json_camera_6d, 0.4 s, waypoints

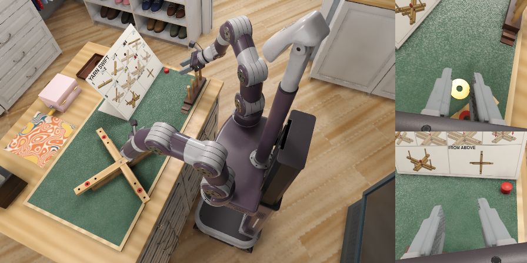R -79 -326 1410, -79 26 56, 9 -85 51, 46. L -236 -6 1285, 14 -38 92, 99 11 -10, 27. Base. Camera 1214, -3 -51 -86
{"right": {"position": [-0.079, -0.326, 1.410], "rotation": [-0.613, -0.453, -0.648, 0.088, -0.854, 0.513], "gripper": 0.046}, "left": {"position": [-0.236, -0.006, 1.285], "rotation": [0.063, -0.919, -0.390, 0.989, 0.110, -0.101], "gripper": 0.027}, "base": [0.000, 0.000, 0.000]}

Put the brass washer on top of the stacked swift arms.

{"right": {"position": [-0.153, -0.367, 1.506], "rotation": [-0.612, -0.474, -0.633, 0.139, -0.853, 0.503], "gripper": 0.046}, "left": {"position": [-0.317, 0.078, 1.246], "rotation": [-0.010, -0.926, -0.378, 0.999, 0.004, -0.035], "gripper": 0.000}, "base": [0.000, 0.000, 0.000]}
